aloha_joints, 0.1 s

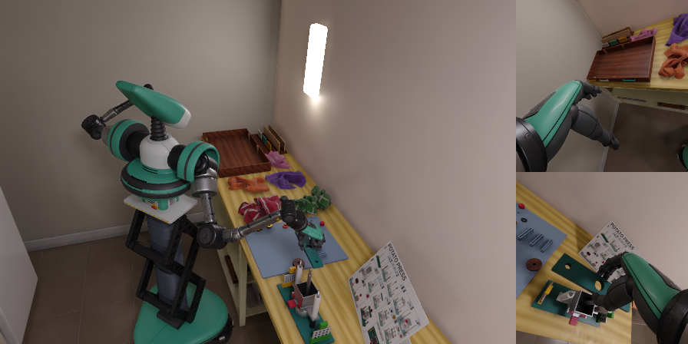R joints -43 30 103 100 63 -93 -18, 5 -717 1132, 0 0 -100, 70 -72 0, 33, tips 15 22 124, 24 70 126, 6 70 125, -10 43 56, -22 42 50. L joints 30 80 0 129 78 -90 38, 394 313 1250, 0 0 -100, -100 0 0, 96, tips 15 12 123, 21 -106 124, 4 -106 125, -13 -107 122, -28 -104 102. Torso joints 389. Base. Camera -959 -1010 2044, 75 41 -52, 50 -86 4
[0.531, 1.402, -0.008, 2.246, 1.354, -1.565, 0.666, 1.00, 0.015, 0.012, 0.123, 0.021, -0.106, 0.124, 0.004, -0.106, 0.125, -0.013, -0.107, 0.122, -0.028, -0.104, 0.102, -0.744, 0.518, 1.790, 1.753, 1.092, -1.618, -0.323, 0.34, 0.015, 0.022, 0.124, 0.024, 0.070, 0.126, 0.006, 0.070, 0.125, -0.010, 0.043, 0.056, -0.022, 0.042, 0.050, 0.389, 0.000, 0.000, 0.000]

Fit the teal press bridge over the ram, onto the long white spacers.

[0.529, 1.402, -0.007, 2.245, 1.354, -1.565, 0.666, 1.00, 0.015, 0.012, 0.123, 0.021, -0.106, 0.124, 0.004, -0.106, 0.125, -0.013, -0.107, 0.122, -0.028, -0.104, 0.102, -0.784, 0.565, 1.857, 1.579, 1.144, -1.613, -0.509, 0.19, 0.017, 0.045, 0.118, 0.022, 0.058, 0.122, 0.006, 0.060, 0.122, -0.010, 0.043, 0.056, -0.021, 0.041, 0.051, 0.389, 0.000, 0.000, 0.000]
